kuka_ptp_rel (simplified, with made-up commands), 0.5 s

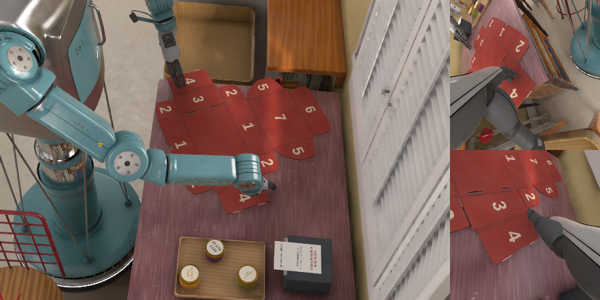R joints 51 11 -36 41 46 -66 -43, 560 -196 805, -19 -24 -95, 58 75 -31, 28, tips 55 104 74, 26 140 101, 4 153 102. L joints 16 67 -60 119 35 -43 -10, 294 282 800, 8 31 -95, -41 87 25, 96, tips 15 36 106, 21 -130 107, 4 -130 108. Torso joints 381. Base. Camera 513 -1057 2224, -1 59 -81, 99 11 6

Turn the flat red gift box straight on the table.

R: PTP_REL {A1 -8.11, A2 5.84, A3 0.97, A4 14.00, A5 -1.27, A6 -2.34, A7 6.93}
R: GRIP(27.8)
R: SET_middle({middle_x 0.9, middle_y 0.5, middle_z -0.5})
L: PTP_REL {A1 -0.44, A2 -1.34, A3 -0.51, A4 -1.92, A5 -1.04, A6 1.25, A7 -0.77}
